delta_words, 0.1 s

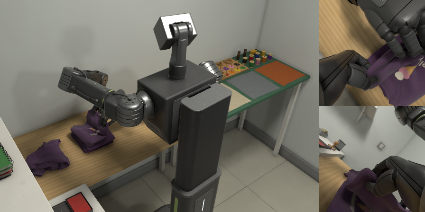R -231 1071 1285, -56 72 -41, -56 -69 -46, 3, tips 13 35 102, 18 51 105, 4 51 105, -10 47 102, -24 47 92. L -300 1071 1373, -56 72 -41, -56 -69 -46, 3, tips 15 -34 104, 17 -50 106, 3 -48 105, -11 -43 102, -23 -44 92. Base. Camera 1181, 2 59 81, 100 -3 0

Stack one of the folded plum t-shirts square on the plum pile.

R right 7 down 10 away 4 tipnear 1 tipleft 1 close 3t502512495i499489496m500495498r500499500l500501500 L right 7 down 11 away 5 tipnear 1 tipleft 1 close 3t500482492i500513495m501505498r500500500l500500500 B500500500
